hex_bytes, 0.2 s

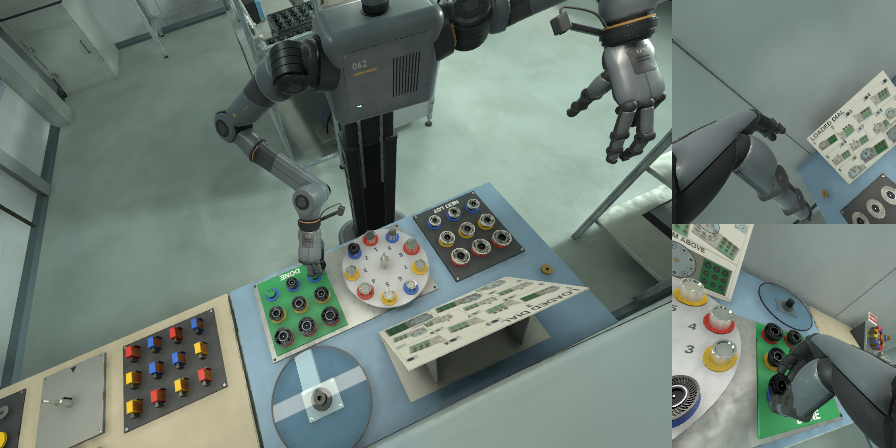R -173 887 435, 0 100 1, -18 1 -98, 31, tips 17 22 123, 26 70 124, 6 69 125, -13 42 57. L 396 442 439, 0 100 0, -24 0 97, 96, tips 17 13 122, 29 -106 123, 6 -107 125, -13 -40 67. Base. Camera 932, -11 83 54, 99 14 0

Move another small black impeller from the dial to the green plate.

71D8948F8800800800D50800800800800800800800800800800800800800800800800800800000800800800800800800800800800800800800800800800
